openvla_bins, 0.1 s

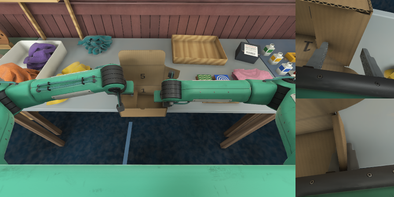R 83 7 682, -1 16 99, 100 0 1, 9. L -114 -23 640, 0 21 98, -100 -1 0, 66. Base. Head 0 54. Camera 1343, 0 -59 -81

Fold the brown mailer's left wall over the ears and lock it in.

128 128 128 128 128 128 10 132 131 133 130 128 128 134 128 128 128 128 128
